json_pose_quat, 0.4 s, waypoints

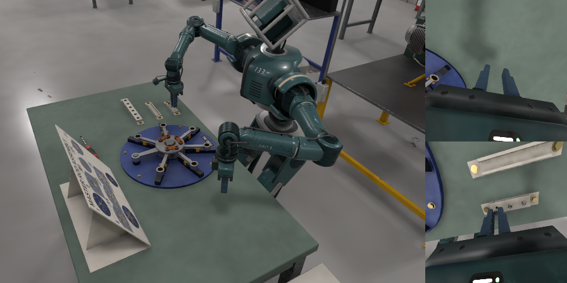R 390 -267 47, 0 0 -100, 17 -99 0, 10. L 406 429 140, 0 0 -100, 42 91 0, 28. Base. Camera 765 1191 955, -30 -74 -60, -94 34 4
{"right": {"position": [0.390, -0.267, 0.047], "rotation": [0.002, 0.996, 0.086, 0.001], "gripper": 0.010}, "left": {"position": [0.406, 0.429, 0.140], "rotation": [0.001, -0.214, -0.977, 0.001], "gripper": 0.028}, "base": [0.000, 0.000, 0.000]}

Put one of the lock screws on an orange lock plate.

{"right": {"position": [0.417, -0.204, 0.109], "rotation": [0.002, 0.996, 0.086, 0.000], "gripper": 0.000}, "left": {"rotation": [0.000, -0.214, -0.977, 0.001]}}
